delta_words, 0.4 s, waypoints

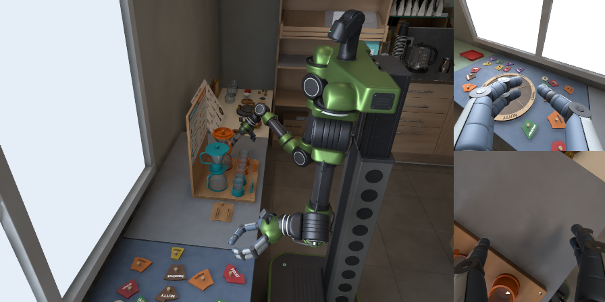R 83 998 1735, -18 94 29, 85 0 53, 126, tips 0 -75 146, 12 74 146, -12 74 146. L 20 759 715, -90 34 -28, -30 0 95, 24, tips 0 21 145, 12 -20 146, -12 -21 147. Base. Camera 1075, 0 52 85, 100 1 0

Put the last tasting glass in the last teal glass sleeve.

done
